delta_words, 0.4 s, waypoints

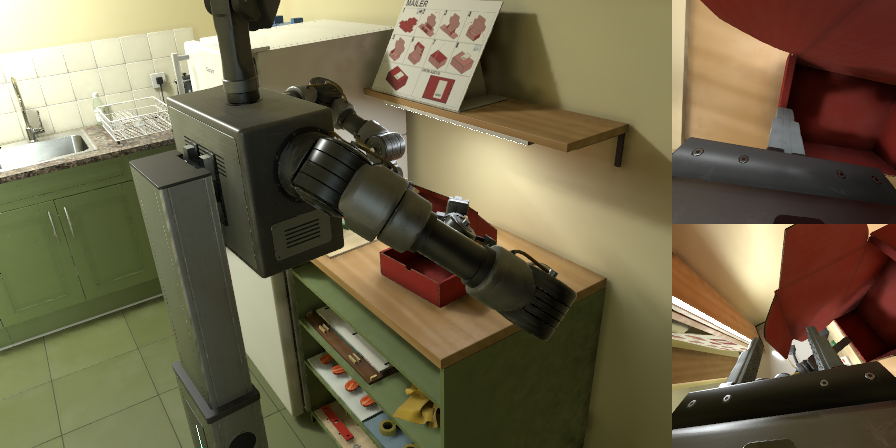R 243 607 1269, 21 19 96, -22 96 -15, 60. L 120 756 1437, 17 98 12, 56 0 -83, 0. Base. Camera 843, -4 43 90, 100 8 0

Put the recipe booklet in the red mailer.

R left 6 up 14 near 34 tipnear 3 ccw 1 tipleft 4 L left 1 down 3 tipaway 0 open 1 B500500500
